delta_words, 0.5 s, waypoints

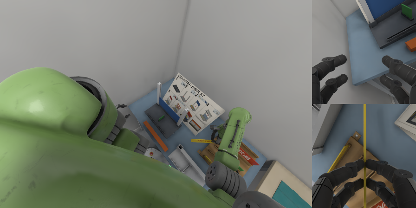R 392 713 124, -8 95 -29, 21 30 93, 0, tips 19 -5 146, 18 9 146, -18 8 146, -18 -6 146. L -232 714 338, 62 52 59, 35 49 -80, 57, tips 19 36 146, 18 -36 146, -18 -36 147, -18 36 146. Base. Camera 841, 0 87 49, 100 0 0

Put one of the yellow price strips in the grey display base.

R left 197 down 18 away 37 tipaway 10 cw 17 tipleft 5t500511495i500485493m500483492r500517492 L left 1 tipaway 0 open 1t500500500i500500500m500500500r500500500 B500500500
